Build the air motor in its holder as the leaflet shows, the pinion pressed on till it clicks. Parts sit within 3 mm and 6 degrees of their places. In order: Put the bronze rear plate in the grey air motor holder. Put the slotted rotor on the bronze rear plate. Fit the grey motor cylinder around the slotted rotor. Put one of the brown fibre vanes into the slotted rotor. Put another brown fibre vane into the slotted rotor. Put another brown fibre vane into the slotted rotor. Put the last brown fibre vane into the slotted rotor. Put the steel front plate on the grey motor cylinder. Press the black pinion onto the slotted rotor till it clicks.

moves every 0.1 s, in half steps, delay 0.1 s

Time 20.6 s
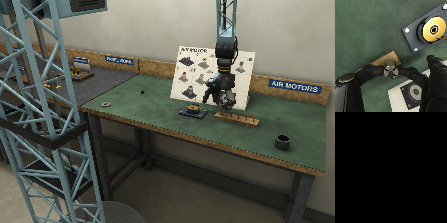C528 R558638529500600500453500588028t500473657i530600674m500524659r470596676e531470478

R450450556500476502500t500519490i500498501
R431460544500474502500i500497501r500499500e491454536
R413468519500474502500e489452532
R404480499500474502500e489458532
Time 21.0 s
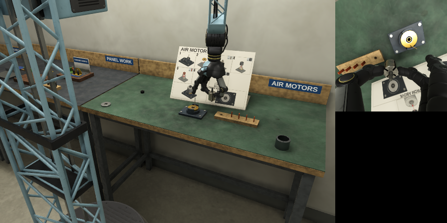C528 R546629539500600500437500578028t500473657i530597676m500524659r470594677e530459485

R406494497500476502500i500498501e489468542
R422512499500480502500
R448528504500484502500
R470534503500490502500
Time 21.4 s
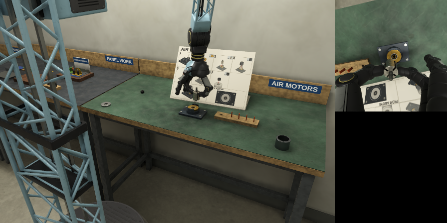C528 R527629539499600500425499566028t500473657i530595676m500524659r470594676e527452495

R488530500
R498520500500498500500
hold
hold
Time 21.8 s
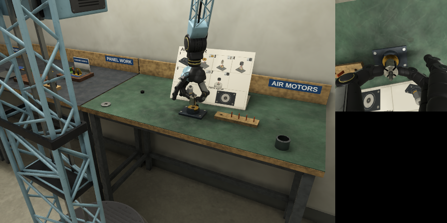C528 R525635539498600500423499563028t500473657i530594677m500524659r470594676e527457499

hold
R500498500
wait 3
R500500500
R500502500
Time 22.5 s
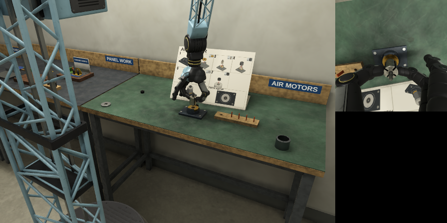C528 R525635539499600500423499563028t500473657i530594677m500524659r470594676e527457499

R500504500
R500506500502500500500
R500506500
R500508500
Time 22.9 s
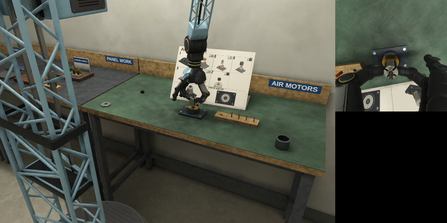C528 R525637539498600501423498563028t500473657i530594677m500524659r470594676e527458499

R500508500e502512498
R498510500e502512498
R498508500e502512500
R500508500
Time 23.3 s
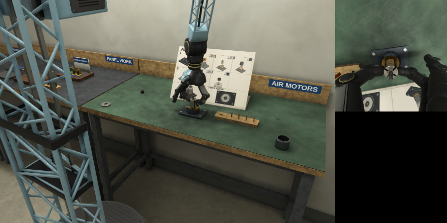C528 R525639539498600501423498563028t500473657i530594677m500524659r470594676e528461499

R500506500
hold
hold
hold
